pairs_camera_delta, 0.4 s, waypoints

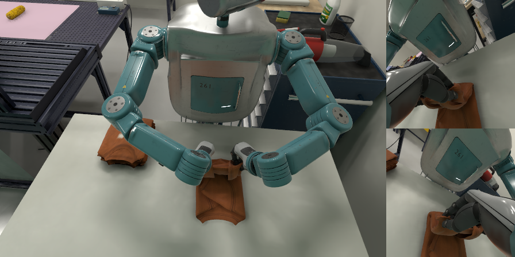R 30 116 738, -1 56 83, 45 -74 50, 3, tips 14 33 125, 25 49 125, 4 53 126. L 161 120 737, -1 56 83, 40 76 -51, 2, tips 12 -35 125, 17 -52 126, 3 -54 125. Base. Camera 751, 1 -64 -77

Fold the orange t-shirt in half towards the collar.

R: position x=-1 y=+33 z=+3 rotation rx=-0.1 ry=-0.1 rz=+0.1 grip=-3 thumb thumb_x=+3 thumb_y=+24 thumb_z=-8 index index_x=-6 index_y=-14 index_z=-6 middle middle_x=+1 middle_y=-9 middle_z=-5 | L: position x=-1 y=+33 z=+3 rotation rx=-1.8 ry=+0.0 rz=+0.3 grip=-2 thumb thumb_x=+6 thumb_y=-24 thumb_z=-9 index index_x=+3 index_y=+16 index_z=-6 middle middle_x=+1 middle_y=+6 middle_z=-3 | base forward=+0 left=+0 turn_left=+0.0
